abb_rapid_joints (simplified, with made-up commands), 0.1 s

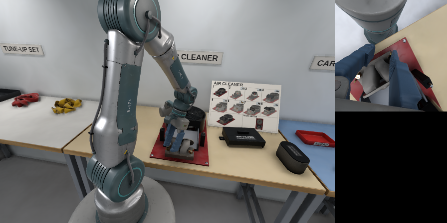R joints 54 8 131 8 60 14, 226 -219 78, -10 33 -94, 96 29 0, 40. Torso joints 108. Base. Camera -322 -41 536, 85 -27 -45, -29 -96 2
MoveAbsJ [54.0,7.9,131.3,7.8,59.8,14.0], v10, fine, tool0;
g_MoveTo 40.3;
Set_torso [107.8];
Set_base [0.0,0.0,0.0];

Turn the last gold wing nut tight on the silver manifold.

MoveAbsJ [55.7,6.4,134.0,7.1,58.7,12.6], v200, fine, tool0;
Set_base [-0.1,0.0,0.0];
